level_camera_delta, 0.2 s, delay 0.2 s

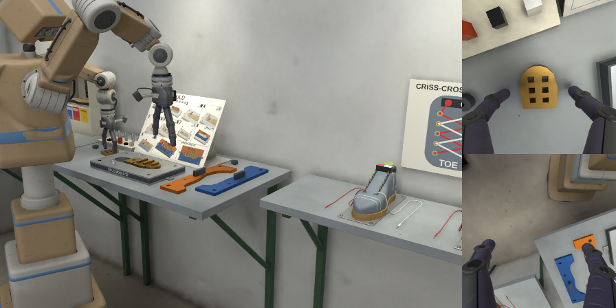R -196 338 1363, 0 100 0, -47 0 88, 126, tips 0 -74 146, 0 74 147. L -539 568 2051, 0 100 0, 60 0 -80, 87, tips 0 52 146, 0 -52 146. Base. Camera 593, 0 28 96, 100 0 0

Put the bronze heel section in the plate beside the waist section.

R500500500 L500507500500500500499t500500500i500500500 B500500500
